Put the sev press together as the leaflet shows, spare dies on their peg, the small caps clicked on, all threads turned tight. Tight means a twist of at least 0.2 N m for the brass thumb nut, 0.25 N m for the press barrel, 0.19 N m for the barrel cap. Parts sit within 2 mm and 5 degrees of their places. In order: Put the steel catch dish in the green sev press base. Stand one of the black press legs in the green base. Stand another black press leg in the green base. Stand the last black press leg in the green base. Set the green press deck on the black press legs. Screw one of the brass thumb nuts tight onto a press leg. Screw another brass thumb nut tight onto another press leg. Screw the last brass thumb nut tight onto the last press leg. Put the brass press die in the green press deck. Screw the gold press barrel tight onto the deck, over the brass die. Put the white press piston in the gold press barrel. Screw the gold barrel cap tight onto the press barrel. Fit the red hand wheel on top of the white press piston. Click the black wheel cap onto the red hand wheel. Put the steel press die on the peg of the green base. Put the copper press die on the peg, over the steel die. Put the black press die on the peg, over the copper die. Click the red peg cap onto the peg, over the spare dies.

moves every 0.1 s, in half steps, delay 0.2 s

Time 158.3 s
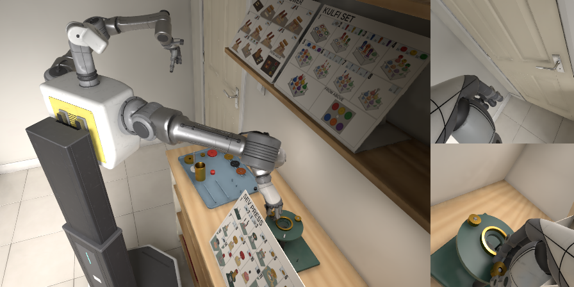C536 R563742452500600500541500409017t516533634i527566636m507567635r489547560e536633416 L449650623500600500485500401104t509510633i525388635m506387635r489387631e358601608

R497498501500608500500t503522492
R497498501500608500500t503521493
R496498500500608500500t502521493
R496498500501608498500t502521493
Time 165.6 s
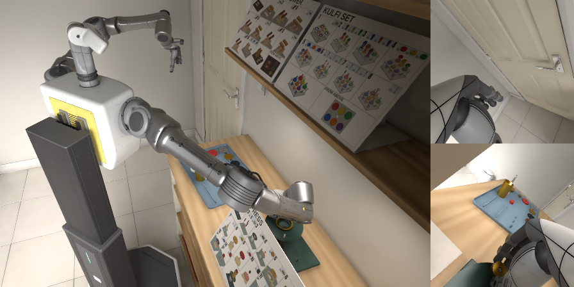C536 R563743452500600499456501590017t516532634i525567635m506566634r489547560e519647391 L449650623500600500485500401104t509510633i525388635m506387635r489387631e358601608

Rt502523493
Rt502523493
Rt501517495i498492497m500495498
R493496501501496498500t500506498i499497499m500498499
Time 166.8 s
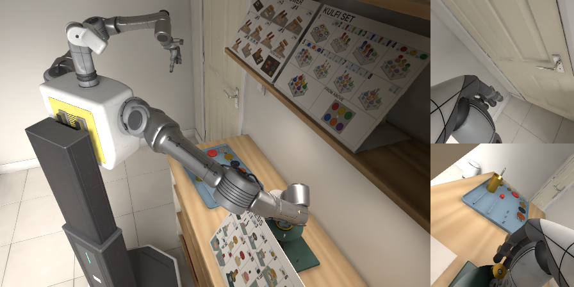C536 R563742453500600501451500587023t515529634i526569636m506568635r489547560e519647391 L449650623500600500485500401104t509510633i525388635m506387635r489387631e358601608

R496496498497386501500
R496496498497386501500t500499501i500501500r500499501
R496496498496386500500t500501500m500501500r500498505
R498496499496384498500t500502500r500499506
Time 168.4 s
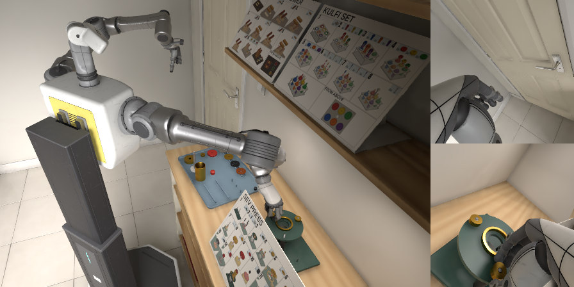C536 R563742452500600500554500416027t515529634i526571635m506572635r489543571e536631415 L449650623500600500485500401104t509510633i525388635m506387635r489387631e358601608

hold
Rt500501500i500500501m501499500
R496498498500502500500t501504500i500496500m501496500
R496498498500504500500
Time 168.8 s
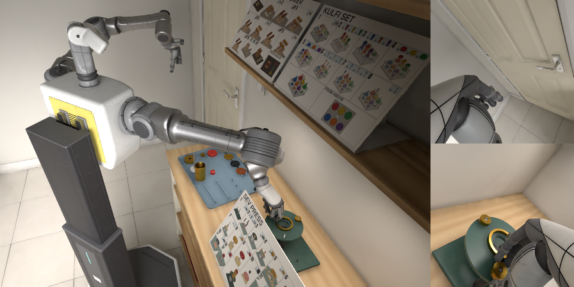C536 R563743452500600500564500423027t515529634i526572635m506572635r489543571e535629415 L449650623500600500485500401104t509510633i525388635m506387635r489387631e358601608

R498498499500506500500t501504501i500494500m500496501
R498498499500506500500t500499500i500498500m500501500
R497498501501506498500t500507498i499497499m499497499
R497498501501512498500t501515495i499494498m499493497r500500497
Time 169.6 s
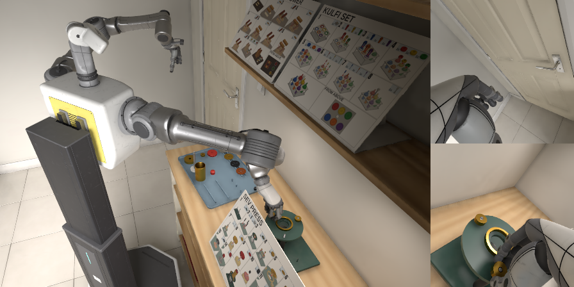C536 R563743452500600500550500413018t516533634i526567635m506568635r489544569e536632416 L449650623500600500485500401104t509510633i525388635m506387635r489387631e358601608

R496498498500614500500t501519494i498490497m500491497r500500497e498556508
R496496498500614500500t501520493m500491496r500501497
R496496498500614500500t501520494r500501497
R496496498500614500500t501520494r500501497
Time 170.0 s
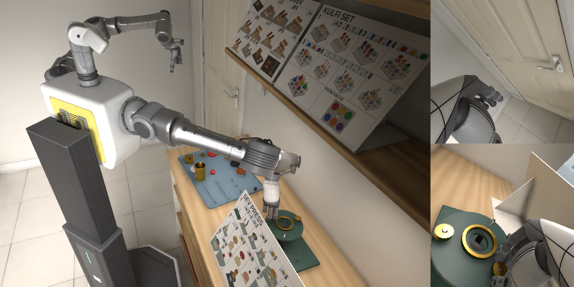C536 R563743453500600500474500403017t516534634i526567635m506567635r489544565e536642418 L450650623500600500485500401104t509510633i525388635m506387635r489387631e358601608

R496496500501614498500t501520494m500492497
R494498499501614498500t501520493r500501498
R494498499503612499500t501520493
R496496500502612501500t501520493r499502499
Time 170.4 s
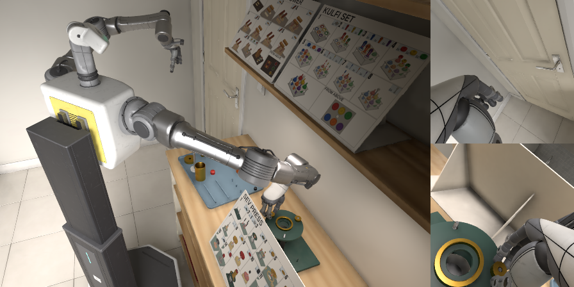C536 R563743452500600499412500452017t516533634i526567635m506567635r489545561e534649416 L450650623500600500485500401104t509510633i525388635m506387635r489387631e358601608

R496496500502614501500t501521493m500493497e462510439
R496496500501614498500t501520493
R494496499501614498500t501520493
R496496500503614499500t501520493
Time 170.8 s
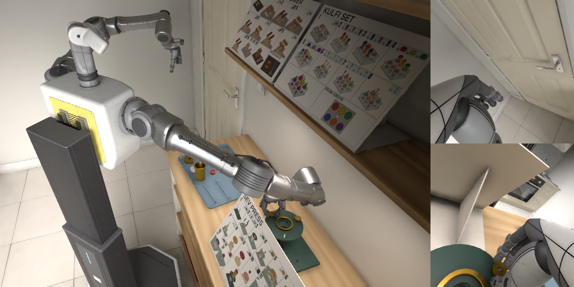C536 R563743452500600499405500530017t516533634i526567635m507567635r489547560e529651406 L450650623500600500485500401104t509510633i525388635m506387635r489387631e358601608

R496496500503614499500t501521493
R496496500501606498500t501521493e440484429
R496496500501570498500t501521493
Rt501521493
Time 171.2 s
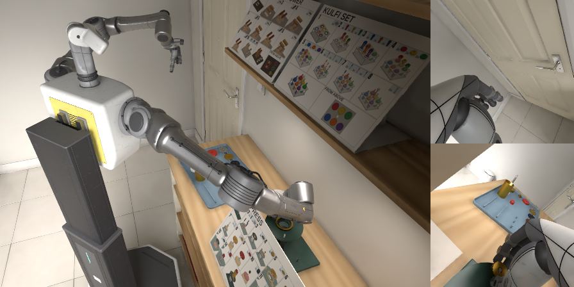C536 R563743452499600499456501590017t516533634i526566635m507567635r488547560e519647391 L449650623500600500485500401104t509510633i525388635m506387635r489387631e358601608

Rt501520493
Rt501520493
Rt500515495i498493498m500494498
R495496502501498498500t500505498i499498499m500498499
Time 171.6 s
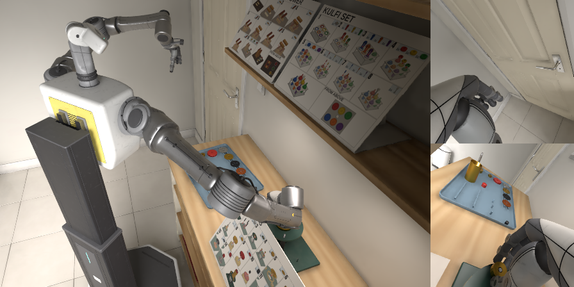C536 R563743452499600499485501599017t516533634i526567635m507567635r488547560e513646385 L449650623500600500485500401104t509510633i525388635m506387635r489387631e358601608

R495496502501496498500t500499500i500501500m500501500
R496496500500494500500
R496496500500484500500i500501500m500501500
R496496500500450500500t500501500i500501500m500501500
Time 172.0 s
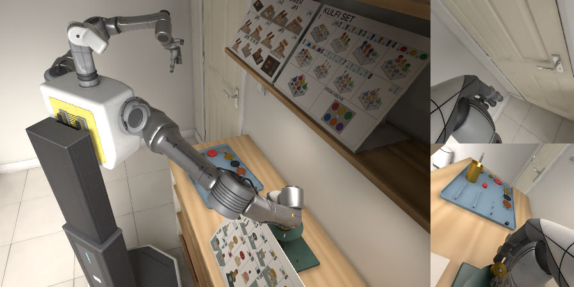C536 R563743452500600500484500599020t515531634i526567635m507567635r488547560e513646385 L449650623500600500485500401104t509510633i525388635m506387635r489387631e358601608

R497494501500412500500t500499500i500503500m500503500
R500492500500392500500t500499499i500503500m500503500
R502492501500386500500t500499499
R498494499497386501500
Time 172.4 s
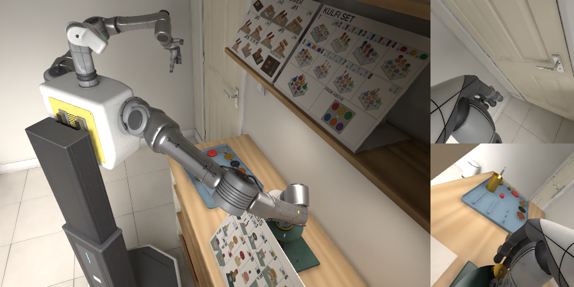C536 R562743452500600500452500588024t515529634i526569635m507569635r488547560e518648391 L449650623500600500485500401104t509510633i525388635m506387635r489387631e358601608

R498494499497386501500
R496494498497386501500
R496496498498386499500t500501500i500501500r500498504
R496496498496386498500t500501501m500501500r501497507
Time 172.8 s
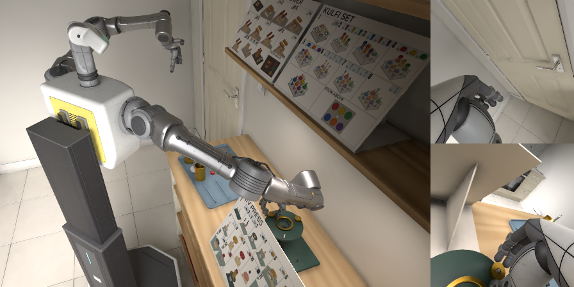C536 R563742453500600501404500526027t515528633i526571635m507572635r488547560e529650406 L450650623500600500485500401104t509510633i525388635m506387635r489387631e358601608

R499496497496386498500i500501500r501497507
R498496499497386501500i500501500r500499506
R498496499497386501500r500500504
R498496499498386499500r500500503
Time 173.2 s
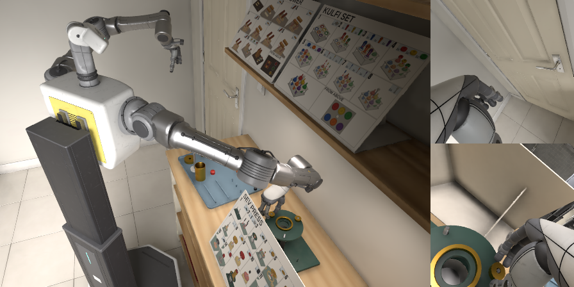C536 R563742453500600501414501449027t515529634i526572635m507572635r489544566e535648416 L449650623500600500485500401104t509510633i525388635m506387635r489387631e358601608

R496496498499386497500
R496498498498386499500
R496498498498386499500
R498500499500386500500
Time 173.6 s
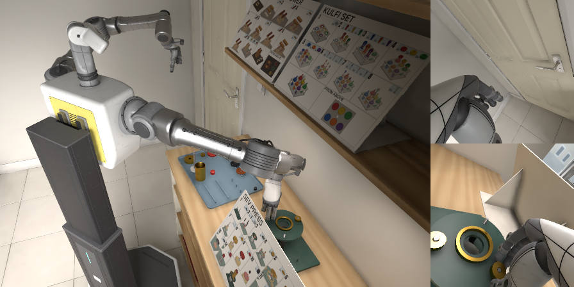C536 R563742452500600501478501403027t515529634i526572635m507573635r489544571e536641418 L449650623500600500485500401104t509510633i525388635m506387635r489387631e358601608

R498500499501394498500
R496500498500432500500
R496498500500474500500i500502501
hold
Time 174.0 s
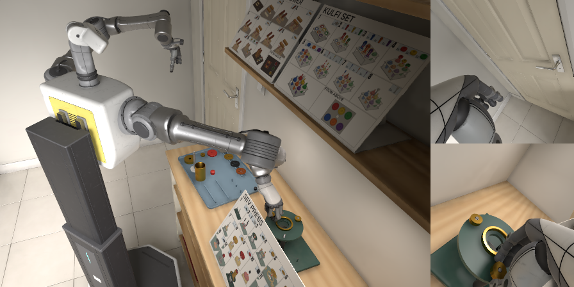C536 R563742452500600500554500416026t515529634i525571635m507573635r489544571e536631416 L449650623500600500485500401104t509510633i525388635m506387635r489387631e358601608

hold
Rt500502500i500498500m500499500
R496498498501504498500t501506500i500495500m500496500
R496498498501506498500i500494500
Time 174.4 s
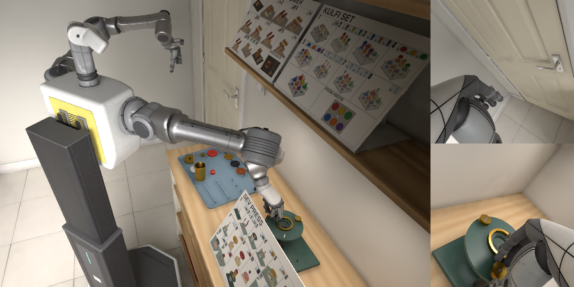C536 R563742453500600500563500423027t515529634i525572636m507573635r489544571e535629415 L449650623500600500485500401104t509510633i525388635m506387635r489387631e358601608

R498498499500506500500t501505500i500494500m500496500
R498498499500506500500t500500499i500500499m500496500
R498498499500512500500i500500499m500495500
R498498499500548500500t501510497i499493498m500498499
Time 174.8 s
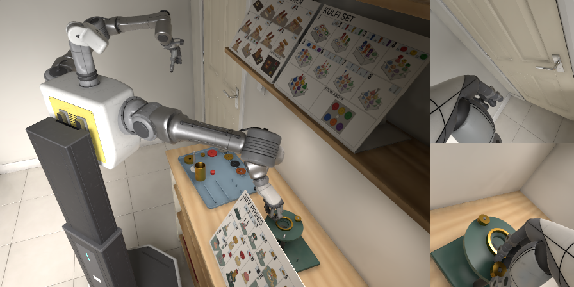C536 R563742452500600500561500421020t515532635i526569636m507569635r489544571e535629415 L449650623500600500485500401104t509510633i525388635m506387635r489387631e358601608

R498498499500586500500t502517496i499490498m500496498r500500497e505554512
R497498501500608500500t502517496
R498498499500614500500t502518495i499491497m500495497r500500497
R498498499500614500500t502519494i498489497m500494497r500500497
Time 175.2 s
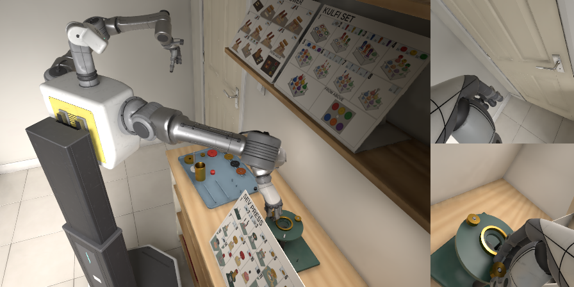C536 R563742452500600500533500406019t516532634i526567636m507567635r489544570e536634416 L449650623500600500485500401104t509510633i525388635m506387635r489387631e358601608

R498498499500614500500t502521493i498488496m500493496r500500497
R497498496500614500500t502523492i497487496m499492496r500500497
R497498496500614500500t502523493m499492497r500501497
R496498498500614500500t502523493r500501497e484538483
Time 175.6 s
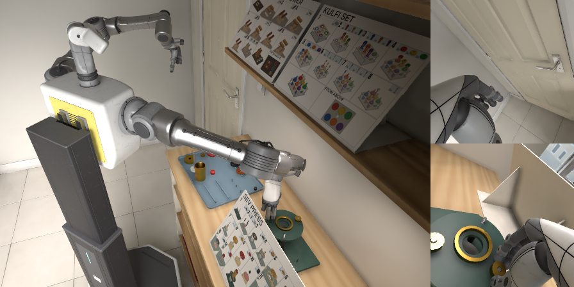C536 R563743453500600500455500411017t516534634i526568636m507567635r489544566e536644418 L449650623500600500485500401104t509510633i525388635m506387635r489387631e358601608

R496498498500614500500t502523493r500501497
R495498497503614499500t502523492r500501498
R495498497501614498500t502523492
R495498497500614500500t502523492r500502499
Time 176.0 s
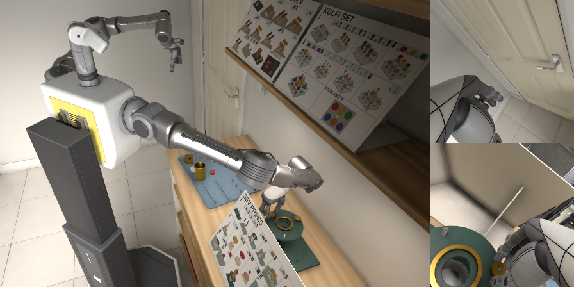C536 R563743453500600499404500470017t516533635i526568636m506566634r489545562e533651415 L450650623500600500485500401104t509510633i525388635m506387635r489387631e358601608

R494498499502614501500t502523492
R494498499503614499500t502523492m500494497
R494498499503614499500t502523492e443490420
R494498499503614499500t502523492
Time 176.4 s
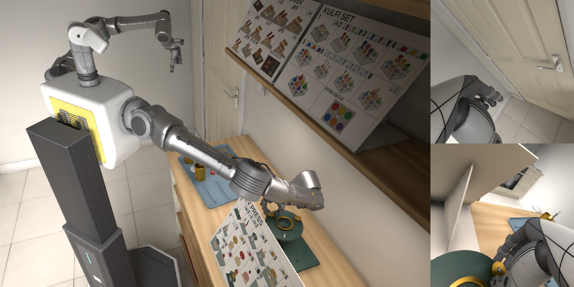C536 R563743453500600499412500548017t516533635i525567636m506566634r489547560e527650403 L449650623500600500485500401104t509510633i525388635m506387635r489387631e358601608

R494496499503608499500t502524492m500495498
R494496499501570498500t502524492
R494496499501528498500t502524492
Rt502524492
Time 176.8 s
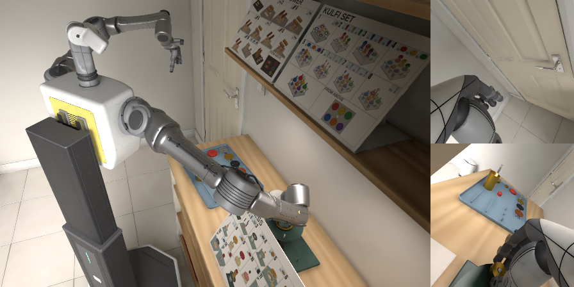C536 R563743452499600499472501596017t516532635i525567636m506566634r489547560e516646387 L449650623500600500485500401104t509510633i525388635m506387635r489387631e358601608

Rt502524492
R496496498500500500500t502524492
Rt502524492
Rt502524492
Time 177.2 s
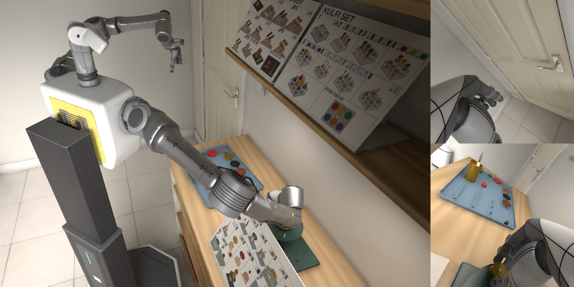C536 R563743452500600499485501599017t516533635i525567636m506566634r489547560e514645385 L450650623500600500485500401104t509510633i525388635m506387635r489387631e358601609

R496498500t502523492
Rt502523492
R496496498t502523492
Rt502523492
Rt502523492i498486495
Rt502522493i498487496
R496498500t501511497i499494498m500497499
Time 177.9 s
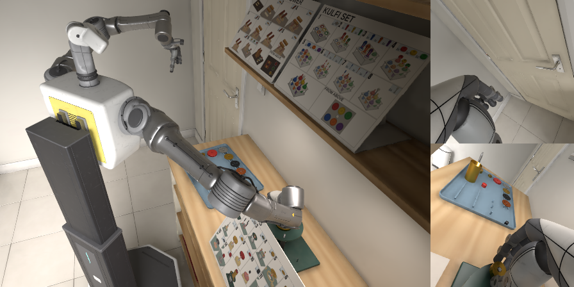C536 R563743452500600499485501599017t516533634i526568636m506567635r489547560e514645385 L449650623500600500485500401104t509510633i525388635m506387635r489387631e358601608

R493498501501498498500t500499500i499500500m500501500
R493498501501494498500i500501500
R495498502500490500500i500501500m500501500
R496496500500464500500t500501500i500501500m500501500
R496496500500426500500t500500499i500502500m500502500
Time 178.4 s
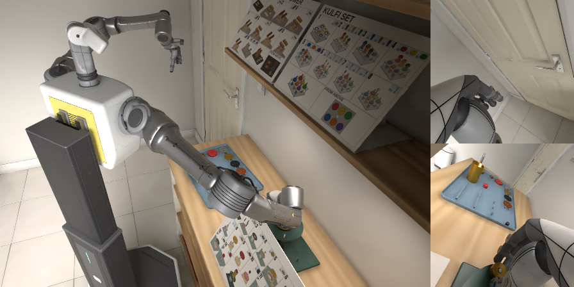C536 R563743452500600500482500598021t515531635i525569636m506568635r489547560e514645385 L449650623500600500485500401104t509510633i525388635m506387635r489387631e358601608

R497494501500398500500t500497499i500505500m500505500
R499492502499388502500t500497499i500504500
R499492502499386502500t500497500m500502500
R500494500497386501500m500499500
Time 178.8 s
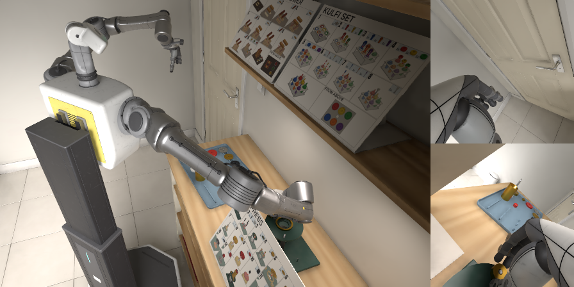C536 R562743452501600501434500575026t515529634i525572636m506571635r489547560e520648393 L449650623500600500485500401104t509510633i525388635m506387635r489387631e358601608

R496496498497386501500
R496494498498386499500t500501500r500499503
R498494499498386499500m500501500r500499505
R498494499497386501500r500499506
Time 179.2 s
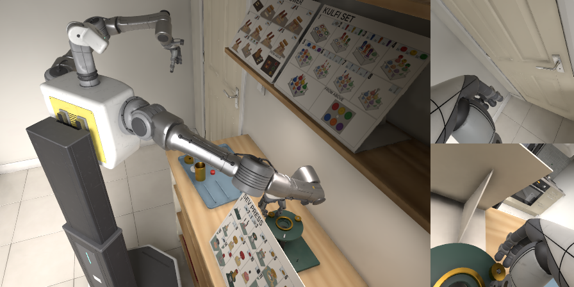C536 R562742452500600501400500504030t515526634i525573636m506572635r489547560e530650408 L449650623500600500485500401104t509510633i525388635m506387635r489387631e358601608

R498496499497386501500t500501500i500499499r500499506
R498496499498386499500r500499505
R498496499498386499500r500498504e508480511
R496496500498386499500
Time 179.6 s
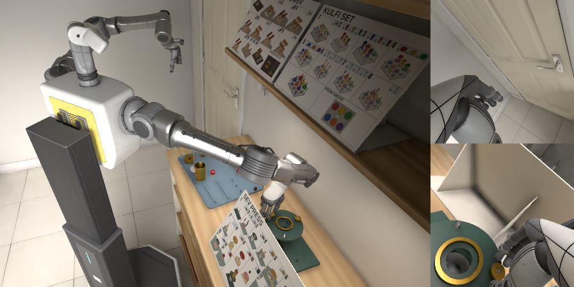C536 R563742452500600501428500431028t515528634i525573635m506573635r489545568e535647417 L449650623500600500485500401104t509510633i525388635m506387635r489387631e358601608

R496496498498388499500
R497498501498386499500
R497500501500388500500
R497500501500388500500
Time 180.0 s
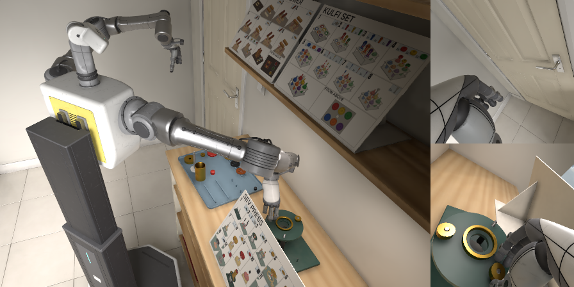C536 R563742452500600500500500400028t515528634i525572635m506573635r489543571e536640417 L449650623500600500485500401104t509510633i525388635m506387635r489387631e358601608

R496500498501414498500
R496500498501458498500i501502501
hold
R497498501
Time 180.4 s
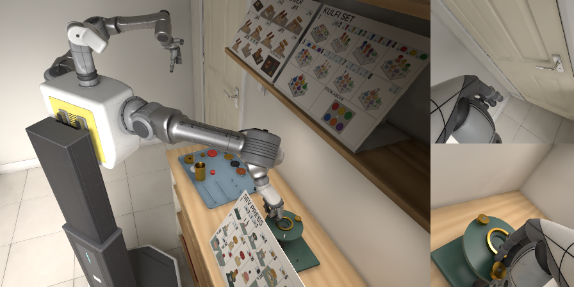C536 R563743452500600500563500422027t515528634i525572635m506573635r489543571e535630415 L449650623500600500485500401104t509510633i525388635m506387635r489387631e358601608

Ri500501500
Rt501504500i500497500m500497500
R496498498500504500500t501505500i500495500m500496500
hold
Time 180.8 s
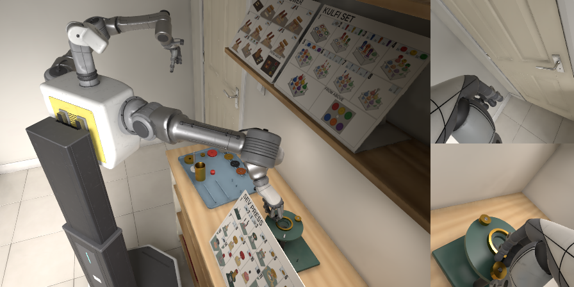C536 R563743453500600500563500423027t515528634i526572635m506573635r489543571e535629415 L449650623500600500485500401104t509510633i525388635m506387635r489387631e358601608

R498496499500506500500t500499500i500495500m500496500
Rt500501500i500499500m501500500
R498498499500506500500t501510498i499496499m500497499r500500499
R496498500500532500500t502518495i498493497m500494497r500500497
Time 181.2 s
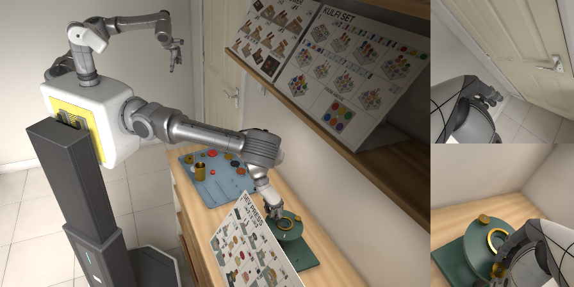C536 R563743452500600500561500421021t515530634i526568636m506569635r489543571e535630415 L449650623500600500485500401104t509510633i525388635m506387635r489387631e358601608

R496498498500574500500t502522492i498490496m499491496
R498498499500602500500t502521493r500500497
R496496498500612500500t502520493i498488496m500490496r500500497
R496496498500612500500t502520494i498489497r500500497
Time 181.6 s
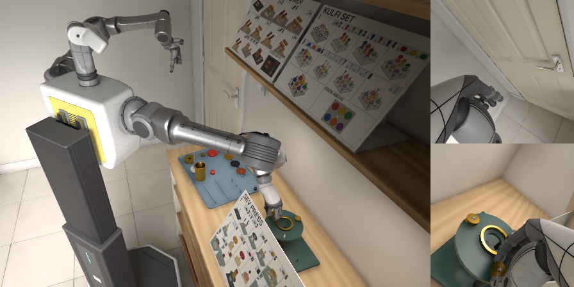C536 R563743452500600500531500405018t516534634i526567635m506568635r489543568e536634416 L449650623500600500485500401104t509510633i525388635m506387635r489387631e358601608

R496496498500612500500t502520494r500500497
R496496498500612500500t502521493m499491497r500501497
R495498497500612500500t502521493r500501497
R495498497500612500500t502521493
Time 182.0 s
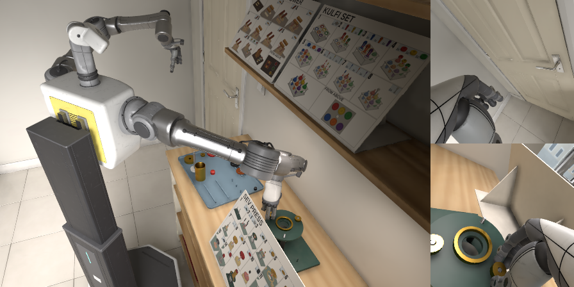C536 R563743452500600500453500412018t516533634i526567635m507568635r489544564e536644418 L450650623500600500485500401104t509510633i525388635m506387635r489387631e358601608

R495496497500612500500t502521493r500501498
R494496499501612498500t502521493e479526466
R494498499501612498500t502521493r500501499
R494498499503612499500t502521493r500502499
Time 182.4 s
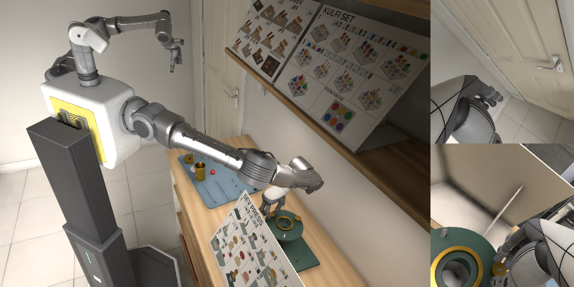C536 R563743452500600499404499473017t516533634i526567635m506567635r489545561e534649415 L450650623500600500485500401104t509510633i525388635m506387635r489387631e358601608

R494496499503612499500t502521493
R494496499501612498500t502521493
R494498499501612498500t502522493
R494496499501612498500t501522493e442486421
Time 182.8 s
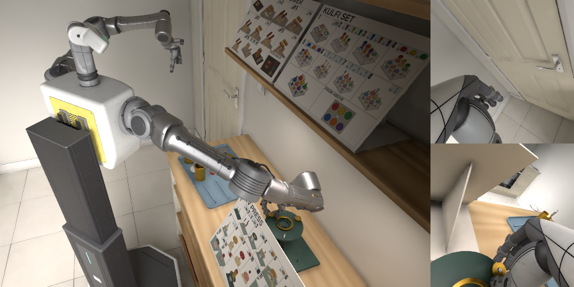C536 R563743452500600499414500551017t516533634i526566635m506567635r489547560e528651404 L449650623500600500485500401104t509510633i525388635m506387635r489387631e358601609

R493496501501612498500t501522493m500493497
R494496499504586497500t501522493
R496496500504542497500t501522493
R495496502t501521493
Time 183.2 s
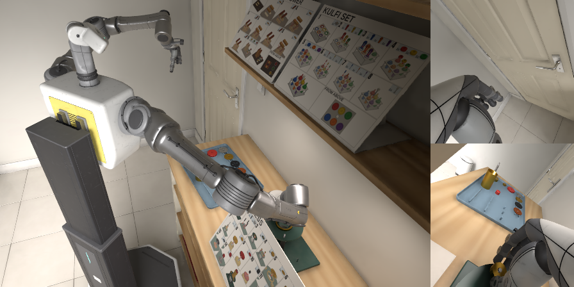C536 R563743452499600499475501597017t516533634i526566635m506567635r489547560e517647389 L449650623500600500485500401104t509510633i525388635m506387635r489387631e358601609

Rt501521493m500492497
Rt501520493
Rt500510498i499495499m500496499
R495496502499496497500t500499500i500501500m500501500
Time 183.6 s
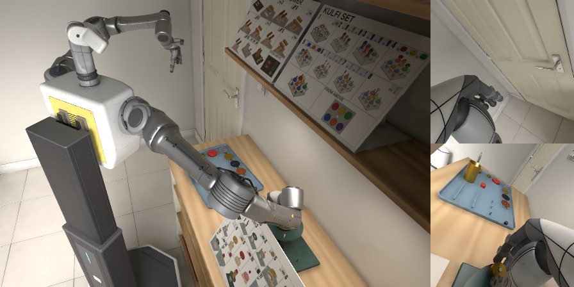C536 R563743452499600500486500599017t516533634i526567635m506567635r489547560e513646385 L450650623500600500485500401104t509510633i525388635m506387635r489387631e358601609

R495496502498492499500
R496496500500490500500i500501500m500501500
R496496500500464500500t500501500i500501500m500501500
R496496500500424500500t500500499i500502500m500502500
